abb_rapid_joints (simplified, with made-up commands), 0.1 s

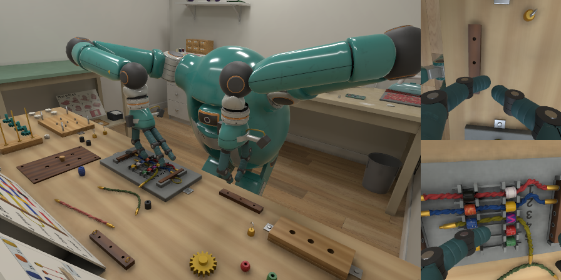R joints 121 59 -81 124 98 -75 2, 402 -45 54, 0 14 -99, 1 99 14, 84, tips 0 -9 142, 12 102 130, -12 82 143. L joints 150 90 -114 131 -69 77 62, 381 244 93, -7 0 -100, 100 0 -7, 48, tips 0 9 145, 12 -9 146, -12 -103 128. Torso joints 357. Base. Camera 851 517 434, -73 -54 -42, -60 80 4
T_ROB_R: MoveAbsJ [121.2,58.5,-80.5,123.7,97.8,-75.1,2.0], v10, fine, tool0;
T_ROB_R: g_MoveTo 83.9;
T_ROB_R: Set_thumb [0.0,-8.8,142.4];
T_ROB_R: Set_index [11.5,102.1,129.7];
T_ROB_R: Set_middle [-11.5,82.4,142.9];
T_ROB_L: MoveAbsJ [149.7,90.3,-114.2,130.8,-68.6,77.1,62.0], v10, fine, tool0;
T_ROB_L: g_MoveTo 48.1;
T_ROB_L: Set_thumb [0.0,9.2,145.2];
T_ROB_L: Set_index [11.5,-8.5,146.3];
T_ROB_L: Set_middle [-11.5,-103.4,128.0];
Set_torso [356.5];
Set_base [0.0,0.0,0.0];

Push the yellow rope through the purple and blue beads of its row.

T_ROB_R: MoveAbsJ [121.3,60.0,-80.0,123.8,98.8,-75.7,0.5], v100, fine, tool0;
T_ROB_R: g_MoveTo 85.3;
T_ROB_R: Set_thumb [0.0,-9.2,142.8];
T_ROB_R: Set_index [11.5,103.8,127.9];
T_ROB_R: Set_middle [-11.5,82.3,142.7];
T_ROB_L: MoveAbsJ [149.7,90.4,-114.3,130.8,-68.6,77.1,61.9], v10, fine, tool0;
T_ROB_L: g_MoveTo 48.4;
T_ROB_L: Set_thumb [0.0,9.1,145.2];
T_ROB_L: Set_index [11.5,-8.4,146.3];
T_ROB_L: Set_middle [-11.5,-103.5,127.9];
